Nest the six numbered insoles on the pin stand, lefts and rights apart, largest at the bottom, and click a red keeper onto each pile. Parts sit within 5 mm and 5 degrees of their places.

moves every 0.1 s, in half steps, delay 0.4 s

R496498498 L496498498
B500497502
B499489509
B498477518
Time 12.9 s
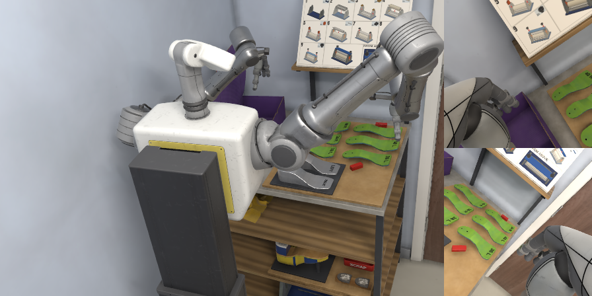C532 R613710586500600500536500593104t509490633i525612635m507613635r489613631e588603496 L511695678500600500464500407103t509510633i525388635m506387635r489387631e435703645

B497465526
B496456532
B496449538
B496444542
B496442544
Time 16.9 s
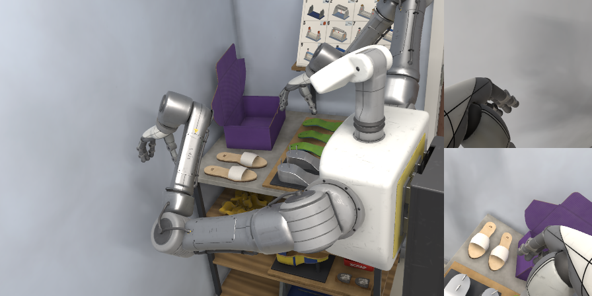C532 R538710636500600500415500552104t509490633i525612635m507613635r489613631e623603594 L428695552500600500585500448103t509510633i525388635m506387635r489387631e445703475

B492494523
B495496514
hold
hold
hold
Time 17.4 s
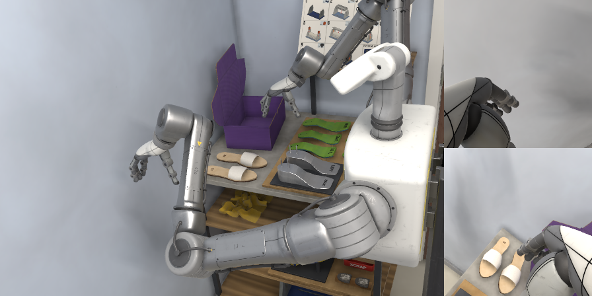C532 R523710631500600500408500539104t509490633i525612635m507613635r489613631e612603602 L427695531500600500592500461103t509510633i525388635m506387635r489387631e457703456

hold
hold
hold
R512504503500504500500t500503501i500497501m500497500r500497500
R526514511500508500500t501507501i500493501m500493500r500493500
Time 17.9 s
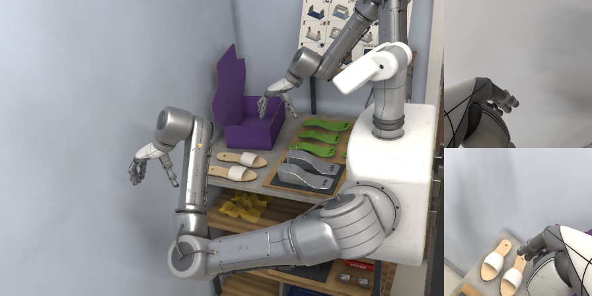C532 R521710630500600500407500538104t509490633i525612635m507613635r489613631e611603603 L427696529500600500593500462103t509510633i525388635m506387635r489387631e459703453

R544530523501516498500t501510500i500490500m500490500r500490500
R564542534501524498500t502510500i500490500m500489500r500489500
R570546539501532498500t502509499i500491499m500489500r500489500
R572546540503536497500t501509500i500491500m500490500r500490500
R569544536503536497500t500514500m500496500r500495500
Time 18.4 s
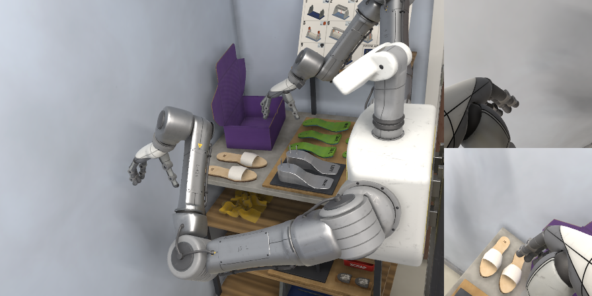C532 R525712632500600500409500541096t509495634i525606636m507608635r489608631e613605604 L427695529500600500593500462103t509510633i525388635m506387635r489387631e459703453

R565542532502536496500t500501500i500499500r500499500
R560540532502538496500t500501500i500499500m500498500r500499500
R558540532502538496500t500497500
R556536531502538496500
R555536530502536496500i500499500
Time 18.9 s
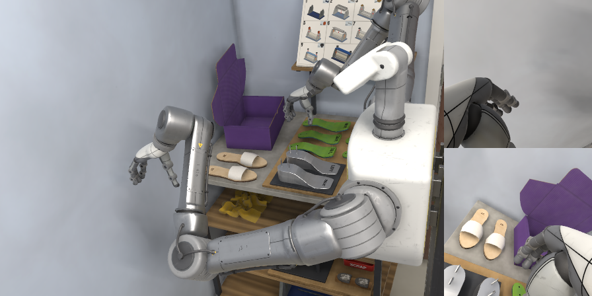C532 R543725642502600500425501567066t512512634i525593636m506594635r489594631e623613608 L427695529500600500593500462103t509510633i525388635m506387635r489387631e459703453

R555536528502536496500
R555534528503538497500
R553534529503538497500
R553534529502536496500
R553534529502536496500
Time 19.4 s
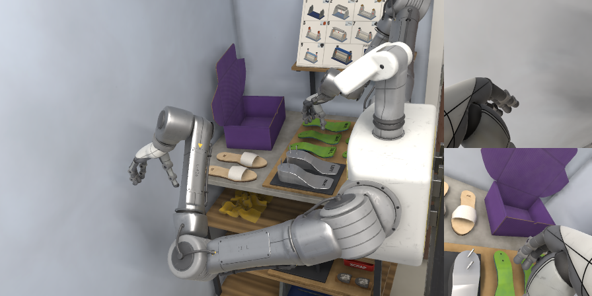C532 R558736651504600499453503588067t512509634i525592636m506592635r489593631e625618611 L427695529500600500593500462103t509510633i525388635m506387635r489387631e459703453

R553534529502536496500
R555536528502538496500
R556538531502538496500
R558540532502536496500
R560540532503536497500
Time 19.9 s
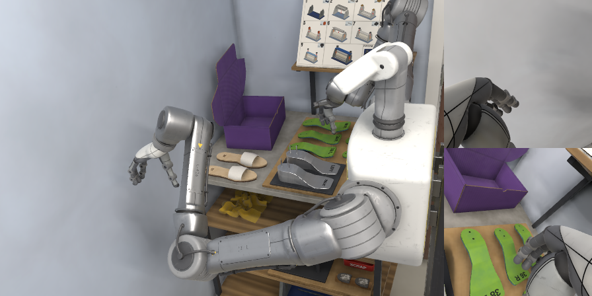C532 R572746660506600498485502599067t512509634i525592636m506592635r489593631e625624615 L427695529500600500593500462103t509510633i525388635m506387635r489387631e459703453

R565542537503536497500
R568546538502536496500
R571546542502534496500
R567544537503528497500
R551534529503520497500
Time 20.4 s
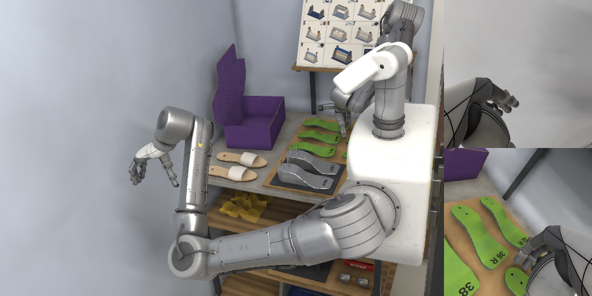C532 R588757669508600497520502598067t512509634i525592636m506592635r489593631e625633619 L427695529500600500593500462103t509510633i525388635m506387635r489387631e459703453

R532520516501512498500
R515506505
hold
hold
R501498498
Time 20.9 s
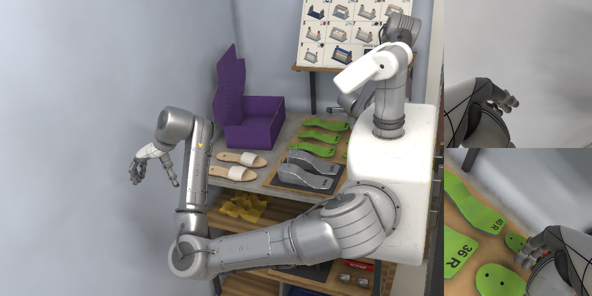C532 R604768678509599495544500590067t512509634i525592636m506592635r489593631e625644623 L427695529500600500593500462103t509510633i525388635m506387635r489387631e459703453

hold
R501504498
R501512498
R501518498
R501522498t500502500i500499500m500498500r500498500
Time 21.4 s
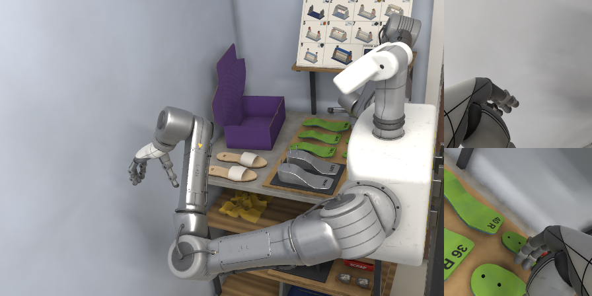C532 R605769679509599495545500589067t512509634i525592636m506592635r489593631e625645623 L427695529500600500593500462103t509510633i525388635m506387635r489387631e458703453

R502520496t501505500i500495500m500495500r500495500
R502514496503500499500t501508500i500492500m500492500r500492500
R501506498t502510500i500490500m500490500r500490500
R501502498t502511500i500489500m500489500r500489500
Rt500502500i500499500m500500499r500495500
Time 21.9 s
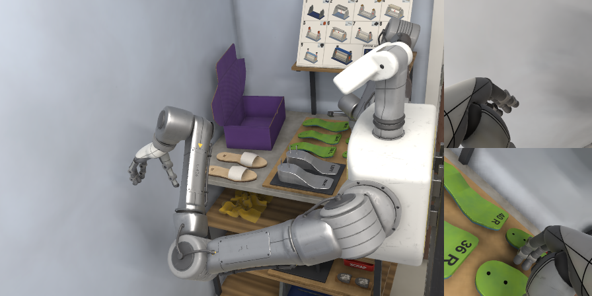C532 R605774679509599495545501589065t512510634i525592636m506591635r489592631e625649624 L427695529500600500593500462103t509510633i525388635m506387635r489387631e459703453

Rt500509499i500497499m500500499r500499500
Rt501517498i499495499m500499499r500498499
Rt501518497i499492498m500497499
Rt501519497i499490499m500494499
Rt501517497i500489499m500493499r500498500
Rt501517497r500498500
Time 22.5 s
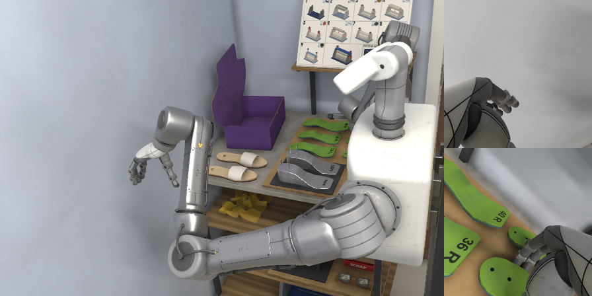C532 R605776679510599496545499589053t513515634i525584636m506584635r489583632e625651625 L427695529500600500593500462103t509510633i525388635m506387635r489387631e459703453

Rt500516497r500498500
R502496496t500516497r500497500
Rt500516497
R502496496t500515497
Rt500515497r500497499
R502496496t500516497i499490498m500494499
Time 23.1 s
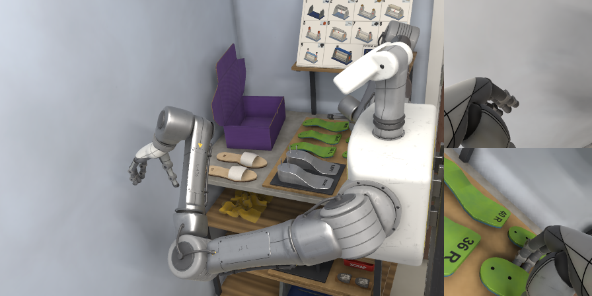C532 R605776679510599496545499589045t514520633i525581636m507582635r489582631e625651625 L427695529500600500593500462103t509510633i525388635m506387635r489387631e458703453

Rt500516498
Rt500508499i500495499m500497499r500499500
Rt500499500i500501500m500501500r500501500
Ri500502500m500502500
Rt500499499m500502500r500502500
Rt500499500i500502500m500502500r500502500
Rt500499500i500502500m500502500r500502500
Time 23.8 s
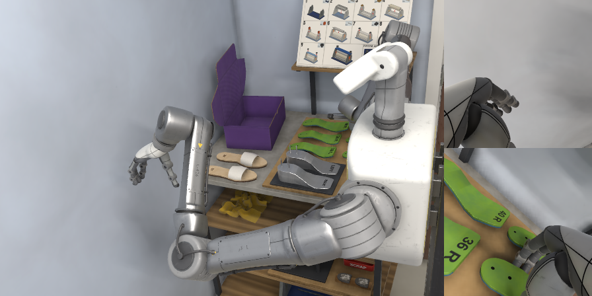C532 R605775679510599496545499589042t514522634i525580635m507580635r489580631e625650625 L427695529500600500593500462103t509510633i525388635m506387635r489387631e459703453

Rt499495500i500505500m500505500r500505500
Rt499493500i500507500m500507500r500508500
Rm500505500
hold
hold
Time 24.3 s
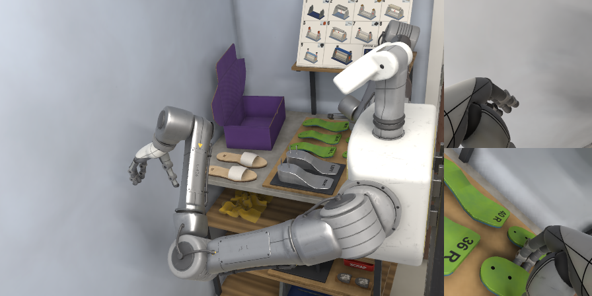C532 R605775679510599496545499589048t513519633i525583635m507583635r489583631e625650625 L427695529500600500593500462103t509510633i525388635m506387635r489387631e459703453

hold
R498498499
R489496504
R483496508499500502500
R481496509
R487496505500502500500
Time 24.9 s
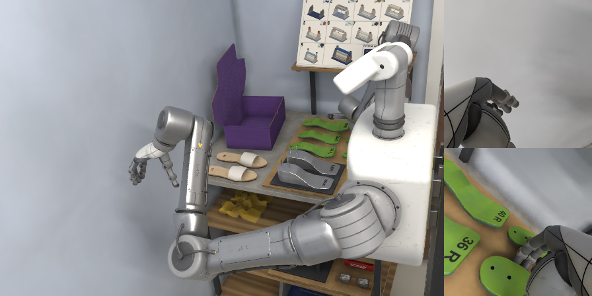C532 R605775679510599496545499589061t512512633i525590635m507589635r489590631e625650625 L427695529500600500593500462103t509510633i525388635m506387635r489387631e459703453

R493496501
R499498497500500500500
hold
Rt501505501i500496500m500497500r500496500
Rt501508501i500493500m500493500r500493500
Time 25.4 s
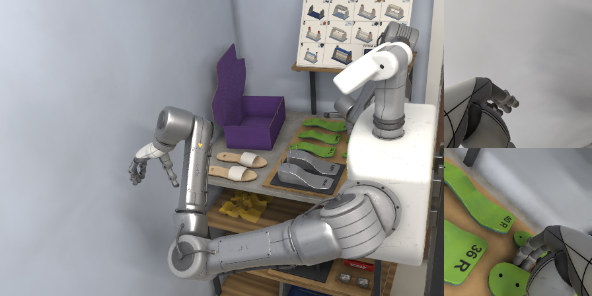C532 R601775681509599495545500589061t512512633i525590635m507589635r489590631e624652625 L427695529500600500593500462103t509510633i525388635m506387635r489387631e459703453

Rt502511500i500490500m500490500r500490500
Rt500499500m500497500r500489500
Rt500506499i499499500m500501500r500500501
Rt501515498i499497499m500500499r500499500
Rt502522497i499496499m500498499r500499500
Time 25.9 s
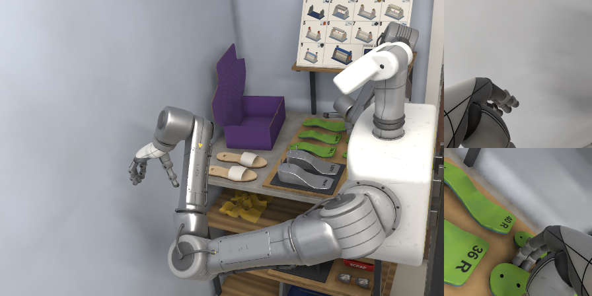C532 R601775681509599495545500589055t513516634i525586635m507587635r489587631e624652625 L427695529500600500593500462103t509510633i525388635m506387635r489387631e459703453

Rt501518497i500492499r500497499
Rt501517497i500489499m500494499
Rt500515497m500493499
Rt500515498
Rt500515498m499496500
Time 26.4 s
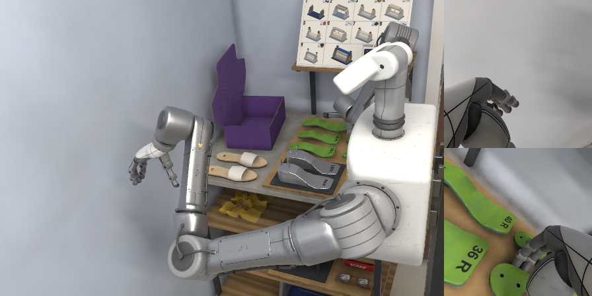C532 R601775681509599495545500589050t513519634i525585635m507585635r489584632e624652625 L427695529500600500593500462103t509510633i525388635m506387635r489387631e458703453

Rt500515498r500498500
Rt500516497i499490498m500494499r500498500
Rt500516497i499489498m500493499r500497500
R501490498t500516497
R497480497t500516497r500497500
R483466488t499516497
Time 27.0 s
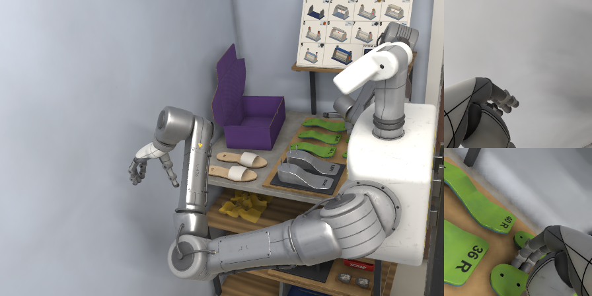C532 R601775681509599495545500589044t514522634i525582635m506582635r489582631e624652625 L427695529500600500593500462103t509510633i525388635m506387635r489387631e459703453

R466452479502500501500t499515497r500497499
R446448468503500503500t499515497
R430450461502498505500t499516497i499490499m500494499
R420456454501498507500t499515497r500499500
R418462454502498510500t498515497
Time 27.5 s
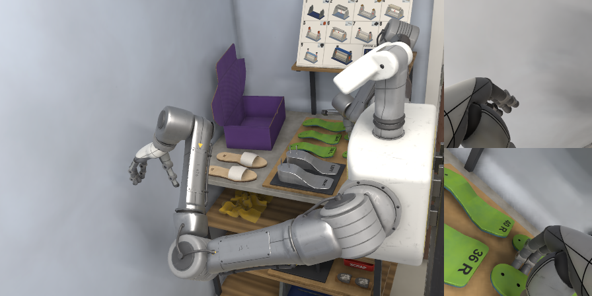C532 R598770680509599495545500589040t514524634i525579635m507580635r489580631e624650625 L427695529500600500593500462103t509510633i525388635m506387635r489387631e458703453

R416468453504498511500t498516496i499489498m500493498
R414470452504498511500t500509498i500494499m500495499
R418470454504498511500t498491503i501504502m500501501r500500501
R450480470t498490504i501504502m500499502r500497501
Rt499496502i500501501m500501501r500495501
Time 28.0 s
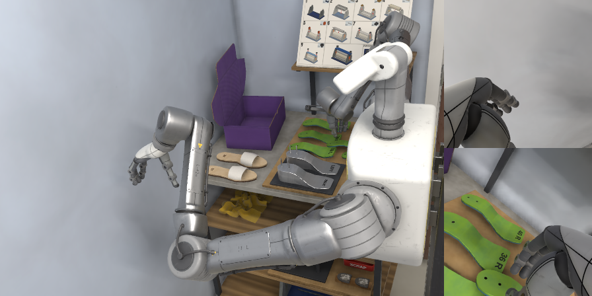C532 R578759669503600499544500590020t517537632i524570634m507574634r489577630e623644624 L427695529500600500593500462103t509510633i525388635m506387635r489387631e458703453

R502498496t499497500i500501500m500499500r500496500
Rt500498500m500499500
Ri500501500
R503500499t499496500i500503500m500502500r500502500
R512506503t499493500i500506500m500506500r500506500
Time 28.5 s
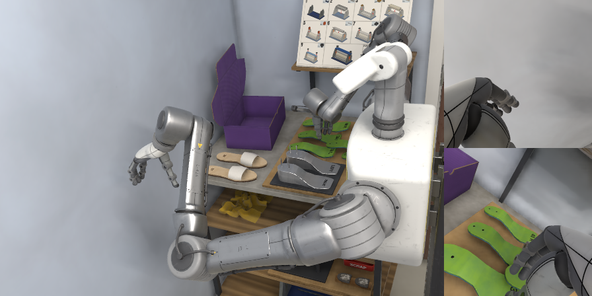C532 R564754662498600501543500590023t516533634i525570635m507572635r489573632e621647625 L427695529500600500593500462103t509510633i525388635m506387635r489387631e458703453

R528514512500498500500t498491500i500509500m500509500r500509500
R548526525499494502500t498489500i500510500m500511500r500511500
R562534533499492502500t498489500i500511500m500511500r500511500
R566538535501492503500t498489500i500511500m500511500r500511500
R559534530501494503500t499492500i500508500m500508500r500508500
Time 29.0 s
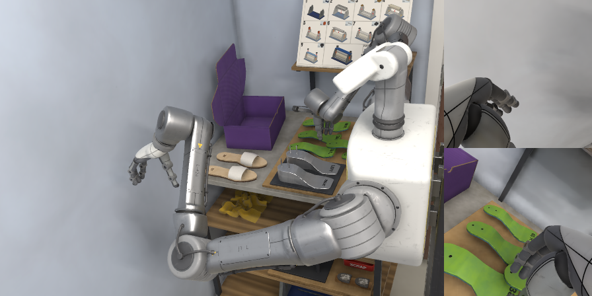C532 R565756663498600501543500590034t515526634i525576635m507576635r489576631e621647625 L427695529500600500593500462103t509510633i525388635m506387635r489387631e459703453

R543524521499496502500
R526512511
R512504503
hold
hold
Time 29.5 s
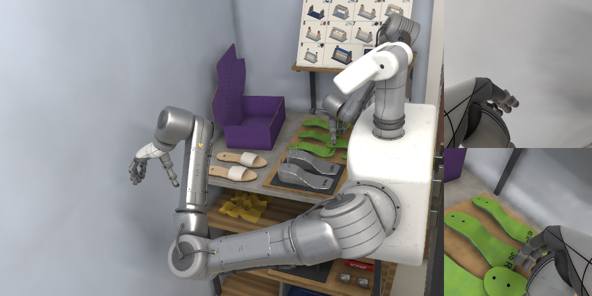C532 R580765672496600500537502593064t512511634i525591635m507591635r489592631e624645624 L427695529500600500593500462103t509510633i525388635m506387635r489387631e459703453

R503500497503500503500
R503504497504502506500
R503504497503504508500
R503506499503504508500
R503512499503502508500
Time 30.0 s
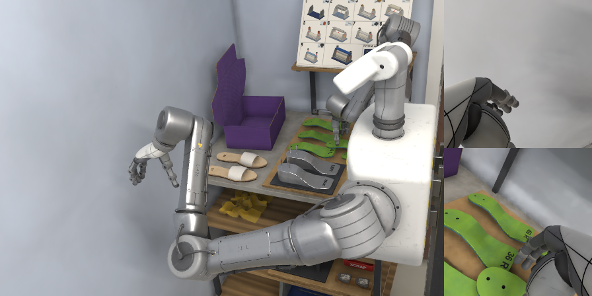C532 R582767673496600500537502593066t512510634i525592635m507592635r489593631e624646624 L427695529500600500593500462103t509510633i525388635m506387635r489387631e458703453

R502518496503502508500t501504500i500498500m500498500r500498500
R502520496t501507500i500495500m500495500r500495500
R499516497t502510500i500491500m500492500r500492500
R499508497t502511500i500490500m500490500r500490500
Rt501506500i500489500r500489500
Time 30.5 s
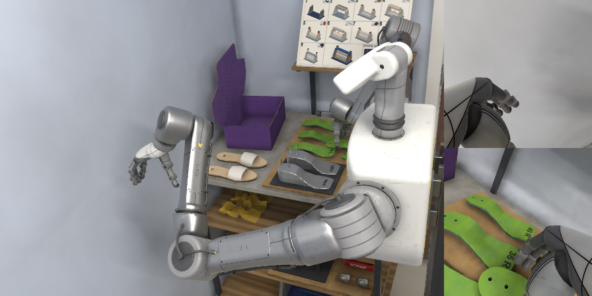C532 R582769673489599503539502592066t512510634i525592635m507592635r489593631e624647624 L427695529500600500593500462103t509510633i525388635m506387635r489387631e458703453

R502500496t500505500i500498500m500500499r500499500
Rt501513498i500497499m500500499r500499499
Rt501519497i499495499m500499499r500498499
Rt501517497i499493499m500497500r500498500
Rt501517497i499489499m500493499r500498500
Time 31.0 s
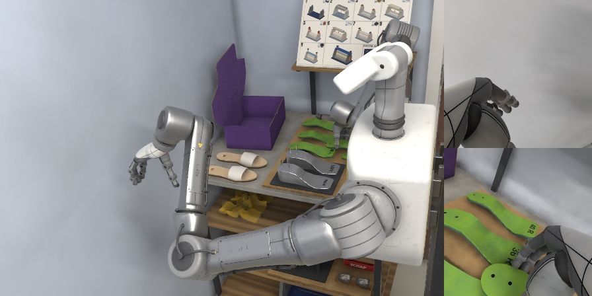C532 R582772673488599504539501592052t513516634i525583636m507584636r489583632e625650625 L427695529500600500593500462103t509510633i525388635m506387635r489387631e458703453

Rt501516497r500497500
R503496499t501516497
R505488504t500516497
R504476511t500516497r500497499
R503462508t500515497
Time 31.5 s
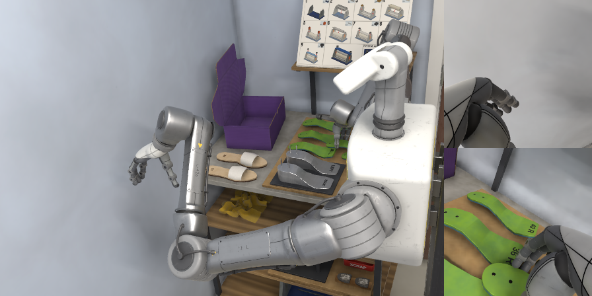C532 R582773673488599504539502592048t514520634i525583635m507585635r489584632e624650625 L427695529500600500593500462103t509510633i525388635m506387635r489387631e458703453

R496454500t500514497
R475454483502500501500t500516497i499490498m500493499
R453456467503500503500t500514498i500495499m500491499r500497500
R435458454503500508500t499514498
R427460447504500511500t499514497i500495499m500491498r500497500
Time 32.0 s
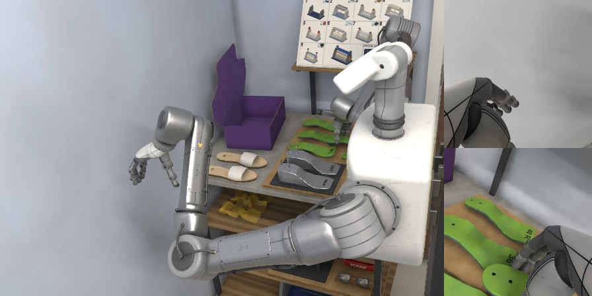C532 R583767675487599504540502592042t514523633i524579635m507584635r489582631e625646624 L427695529500600500593500462103t509510633i525388635m506387635r489387631e458703453

R422462443506502511500t499515497i500494499m500490498r500496499
R422464443506502511500t499514497i499494499
R420466444506502511500t499514497
R420466444505500513500t498515497
R425468446506500511500t498515497i500495499
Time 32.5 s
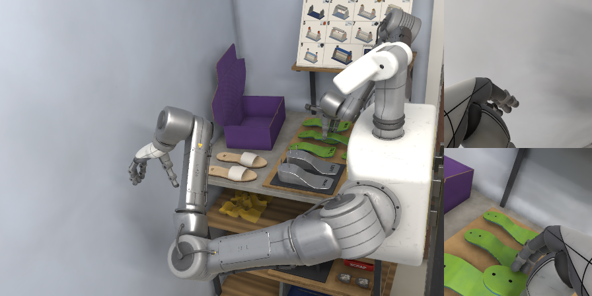C532 R567757665482598507540501592038t514525634i525576635m507582636r489581631e624641623 L427695529500600500593500462103t509510633i525388635m506387635r489387631e458703453

R433470449505500509500t498514497
R450478463502500505500t498514497
R469484476501500503500t497513497
R486492487t497515496i499494499m499491497
Rt497515496
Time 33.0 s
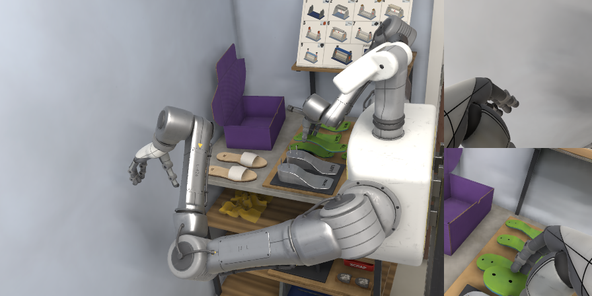C532 R546748651472595513541499591036t515526634i525575635m507581636r488580631e621648625 L427695529500600500593500462103t509510633i525388635m506387635r489387631e459703453

Rt497515496
Rt497514497i500494499m500491498
R502498496501500503500t496514497r501498500
R502498496505500504500t496514497
R504498495508498506500t496514496
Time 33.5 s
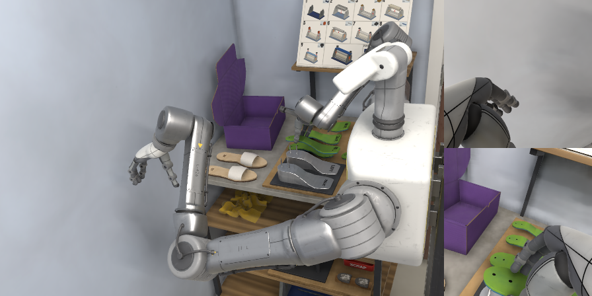C532 R539745647471595514541499591034t515527633i524575635m506580635r488579630e619653627 L427695529500600500593500462103t509510633i525388635m506387635r489387631e459703453

R504498495516498509500t496514496r500498500
R503498493520496513500t495514496
R503500493517496512500t495514496
R502498494511498509500t495514496r500498500e515532500
R502498496507500505500t495514496
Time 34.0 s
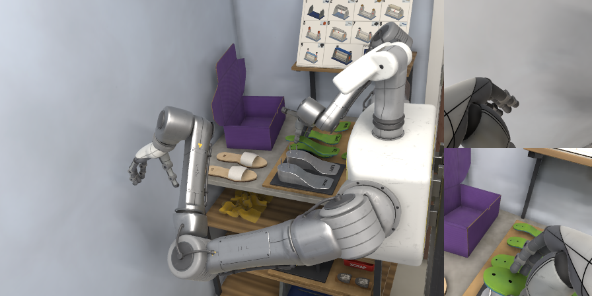C532 R539745647467593518540497591033t515527634i525574635m506579636r489578631e619654627 L427695529500600500593500462103t509510633i525388635m506387635r489387631e459703453

Rt494513497
Rt494513497r500497500
Rt494513497
R501498498t494515496m500491497
R502508496504500495500t494515496
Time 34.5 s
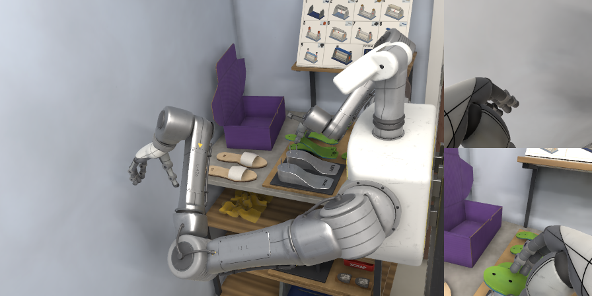C532 R540745647460587528539489591033t515527633i525574635m506579636r489578631e622659627 L427695529500600500593500462103t509510633i525388635m506387635r489387631e459703453

R500518496508500491500t494515496r500497499
R500524496508500492500t494515496
R502524496t493515496
R502520496t493515496r500498500
R502516496t493515496e503532499
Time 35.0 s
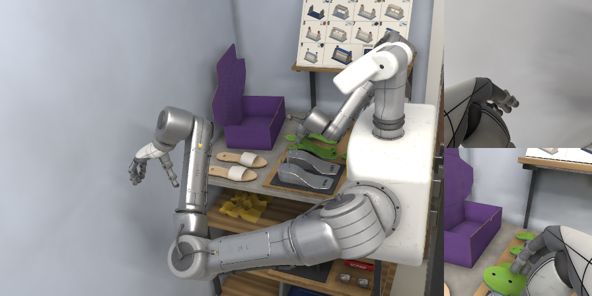C532 R539747647462588529539486591033t515527634i525573635m506578636r489577631e621661628 L427695529500600500593500462103t509510633i525388635m506387635r489387631e459703453

R502512496t493515496e505528498
R501508498t493515496e501524498
R501502498t493515496r500497499e501518498
Rt493515496e503510499
Rt493515496
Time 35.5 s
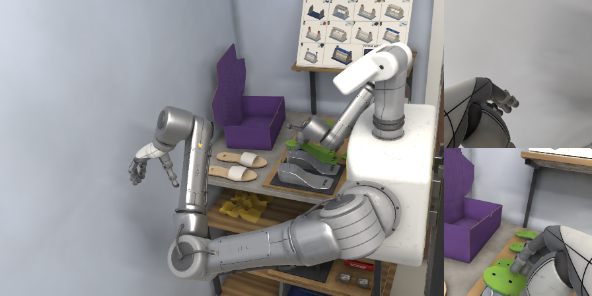C532 R539753647464588531539483591032t515527633i525573635m506578635r489577631e621671628 L427696529500600500593500462103t509510633i525388635m506387635r489387631e458703453

Rt493516496i500498500r500497500
R501498498499500497500t493517496r500497500
R501504498496498494500t494518495
R500512500493498491500t494519495i499500500m501488496
R500520500494498493500t494519495
